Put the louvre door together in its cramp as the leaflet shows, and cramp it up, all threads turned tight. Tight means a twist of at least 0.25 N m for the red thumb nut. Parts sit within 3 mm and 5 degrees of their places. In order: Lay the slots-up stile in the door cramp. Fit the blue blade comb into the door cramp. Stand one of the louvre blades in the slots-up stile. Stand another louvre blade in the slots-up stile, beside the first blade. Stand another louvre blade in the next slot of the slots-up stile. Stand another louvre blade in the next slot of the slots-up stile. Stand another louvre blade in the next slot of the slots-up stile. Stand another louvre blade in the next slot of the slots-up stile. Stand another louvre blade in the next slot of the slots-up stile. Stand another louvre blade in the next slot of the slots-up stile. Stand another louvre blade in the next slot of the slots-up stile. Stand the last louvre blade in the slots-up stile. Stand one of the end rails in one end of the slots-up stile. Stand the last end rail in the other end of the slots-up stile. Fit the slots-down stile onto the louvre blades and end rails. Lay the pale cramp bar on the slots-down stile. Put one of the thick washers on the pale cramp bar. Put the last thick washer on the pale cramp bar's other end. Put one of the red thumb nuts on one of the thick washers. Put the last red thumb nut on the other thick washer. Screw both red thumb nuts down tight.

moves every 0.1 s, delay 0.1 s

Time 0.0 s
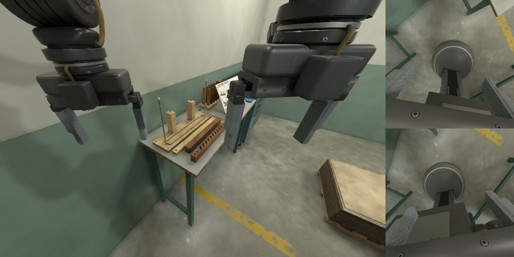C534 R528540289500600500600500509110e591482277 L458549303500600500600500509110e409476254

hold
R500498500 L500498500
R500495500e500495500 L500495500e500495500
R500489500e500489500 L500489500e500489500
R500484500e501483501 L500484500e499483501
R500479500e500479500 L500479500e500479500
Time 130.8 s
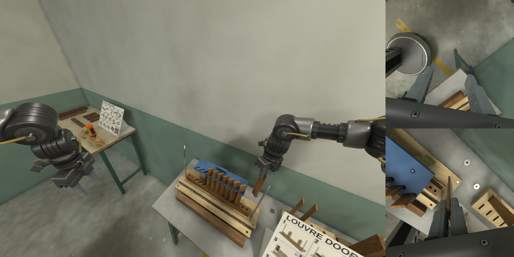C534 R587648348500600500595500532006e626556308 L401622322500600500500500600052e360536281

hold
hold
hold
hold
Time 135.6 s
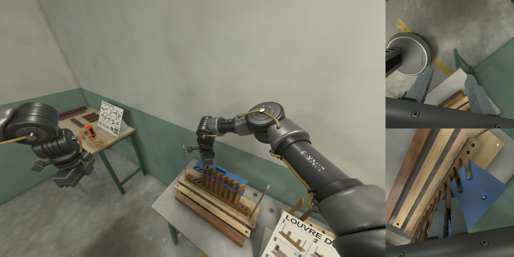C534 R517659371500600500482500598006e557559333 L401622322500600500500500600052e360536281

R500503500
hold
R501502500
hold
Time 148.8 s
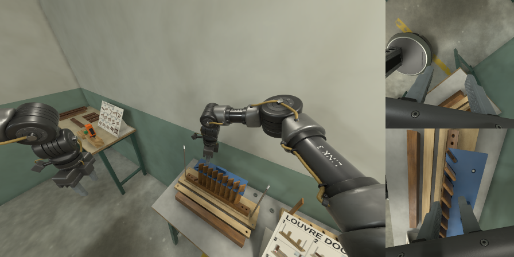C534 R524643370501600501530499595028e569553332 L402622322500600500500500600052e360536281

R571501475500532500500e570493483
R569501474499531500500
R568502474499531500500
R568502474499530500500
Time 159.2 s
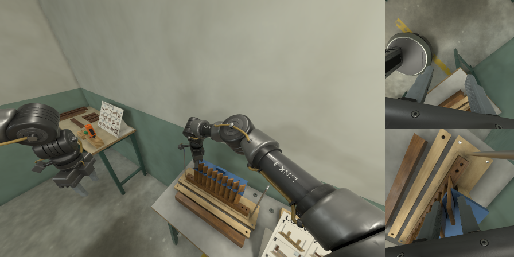C534 R505661379500600500482500598028e536567329 L402623322500600500500500600052e360536281

R500487499
R500476500
R501469500500496500500
R503470499500491500500
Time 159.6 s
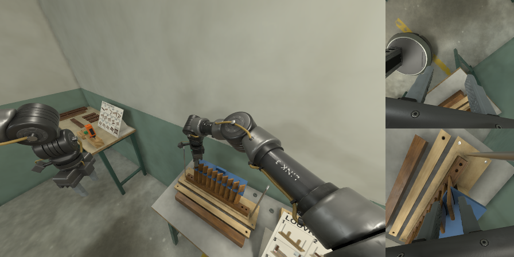C534 R505657379500600500482500598028e537564330 L402623322500600500500500600052e360536281

R512475496500484500500
R523480493500479500500
R541484489500480500500
R555487486499484500500
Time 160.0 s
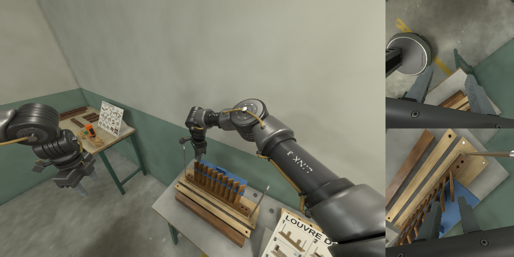C534 R509647378500600501464499593028e545554331 L402623322500600500500500600052e360536281

R566491483499487500500
R566494483499488500500
R554497485500490500500e557492494
R539498489500492500500e541500495
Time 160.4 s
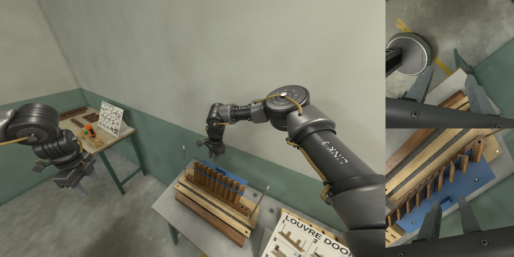C534 R531643372500600500447500585028e569546331 L401623322500600500500500600052e360536281

R520500494499495500500e522503497
R507499498e509502499
hold
hold
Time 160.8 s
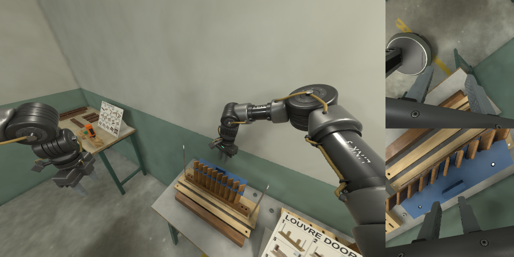C534 R541642369500600500440500580028e581545329 L401622322500600500500500600052e360536281

hold
B500500497
B500500487
B500500473
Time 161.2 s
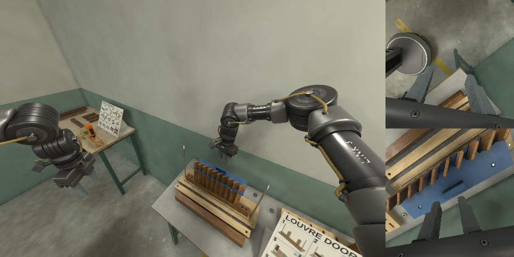C534 R541642369500600500440500580028e581545329 L402622322500600500500500600052e360536281

R502501500 L502500501 B500500459
B500500448
R504501500 B500500437
L503499501 B500500430
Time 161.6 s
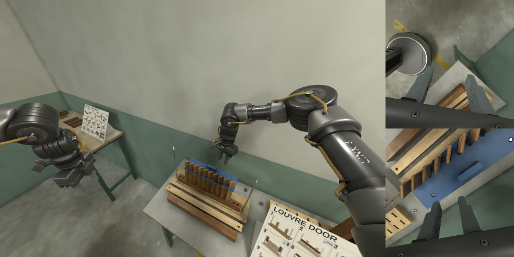C534 R542642369500600500441500580028e581545329 L402623322500600500500500600052e361536281

R502499499 B500500424
R501499499 B500500423
B500500425
B500500428
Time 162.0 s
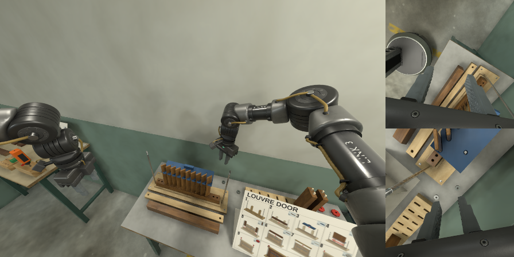C534 R542642369500600500441500580028e581545329 L402622322500600500500500600052e360536281

B500500434
B500500444
B500500455
R498499499 L498500498 B500500467
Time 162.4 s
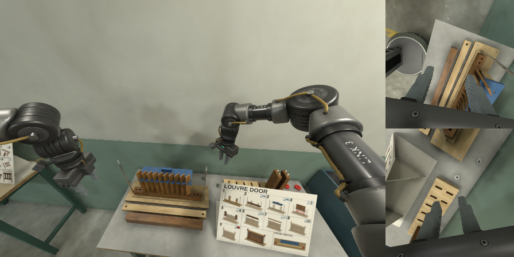C534 R542642369500600500441500580028e581545329 L402622322500600500500500600052e360536281

R497499500 B500500482
hold
R497500500 L497500499
hold
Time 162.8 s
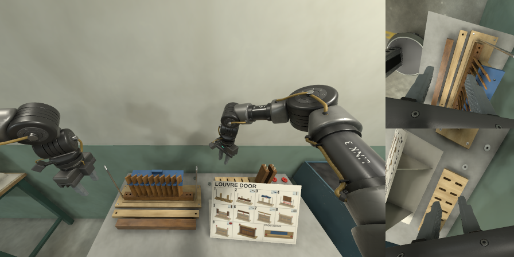C534 R541642369500600500441500580028e580545329 L402622322500600500500500600052e360536281

hold
hold
hold
R514501500500495500506
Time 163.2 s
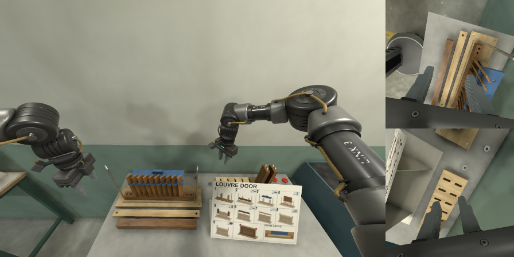C534 R541642369500600500441500580028e581546329 L402622322500600500500500600052e360536281

R530503500500490500500
R550505501500484500500e539505491
R563506502500479500500e547510488
R573507502500475500500e552512484
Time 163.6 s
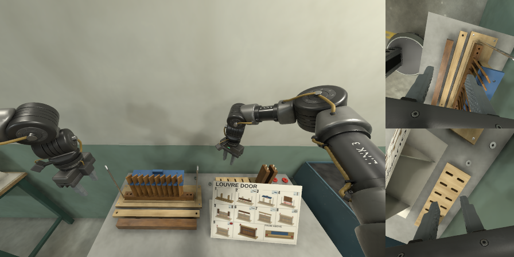C534 R551643369500600500432500573034e589546328 L402623322500600500500500600052e360536281

R574507502500473501500e548509482
R574508502500472500500e544510481
R572507503501471500500e538512482
R570508506501471500500e530514485
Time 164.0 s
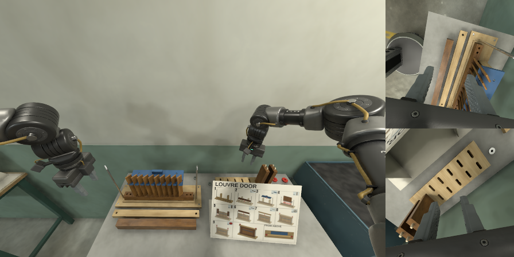C534 R578646369500600500411500546034e606550321 L401622322500600500500500600052e359536281

R567508509501472500500e521514489
R555509511500477499500e511513495
R540509510501483499500e503512499
R521511507500490499500e500513502
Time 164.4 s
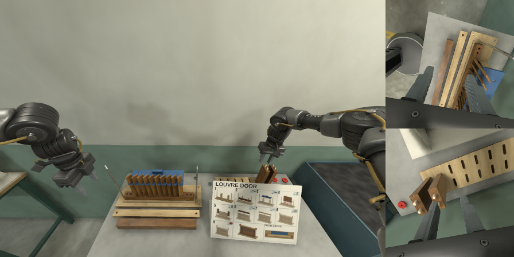C534 R604649372500600500401500512034e615555316 L401622322500600500500500600052e360536281

R507513503
R500510500500499500500
hold
hold
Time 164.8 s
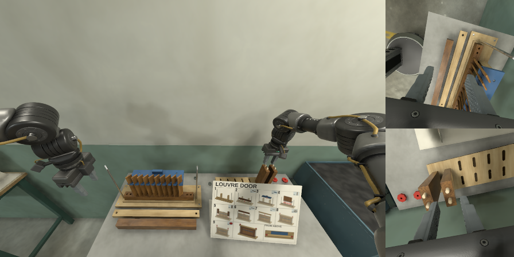C534 R610654373500600500400500503034e615560317 L401622322500600500500500600052e360536281

hold
hold
R501512501
R501525501
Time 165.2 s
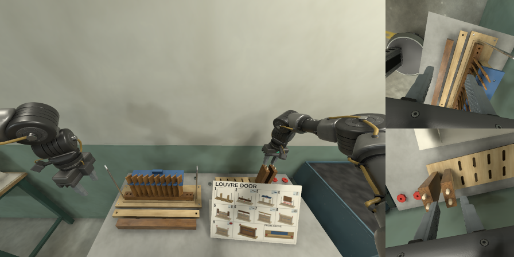C534 R610654373500600500400500503034e615560317 L401622322500600500500500600052e360536281

R501535500
R501534500
R501528500
R501520500
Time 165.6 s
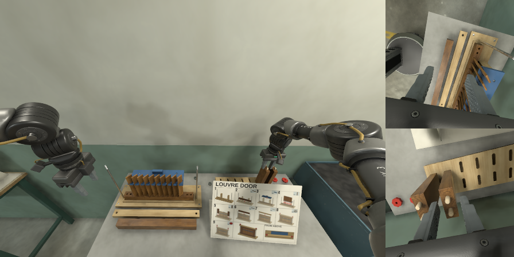C534 R610666373500600500400500503034e612569318 L401622322500600500500500600052e360536281

R500511500
hold
hold
hold
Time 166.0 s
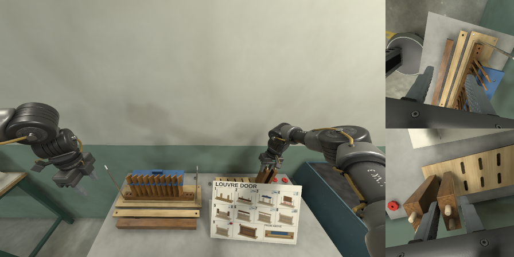C534 R610670374500600500400500503034e611571319 L401622322500600500500500600052e360536281

hold
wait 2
R501499499
hold
hold
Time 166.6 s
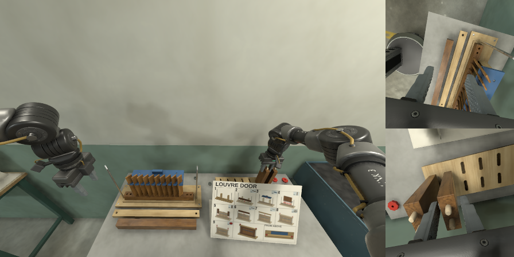C534 R611670373500600500400500503034e612571319 L401622322500600500500500600052e360536281

hold
R500500500500500500466
hold
hold
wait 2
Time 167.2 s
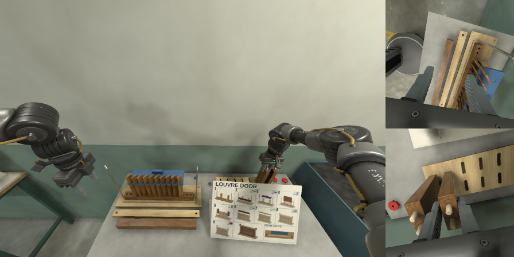C534 R611670373500600500400500503021e612571319 L401622322500600500500500600052e360536281

hold
R500498500
R500490500
R499480499
R497478498500503500500
R492482496500509500500
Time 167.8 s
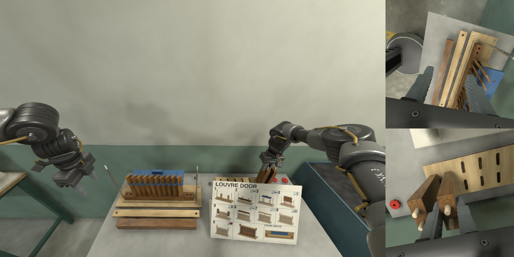C534 R611667373500600500400500503022e613568318 L401622322500600500500500600052e360536281

R480485493500519500500
R466484490500528500500
R448482489500532500500
R435483489500531500500
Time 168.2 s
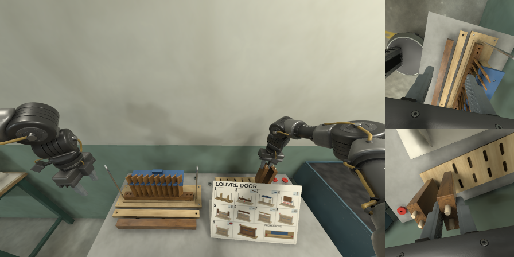C534 R604661371500600501403500524022e615565316 L401622322500600500500500600052e360536281

R428484493500527500500e477495514
R426486496499525501500e467490519
R427488501499523501500e457489521
R427489503499522500500e450489522
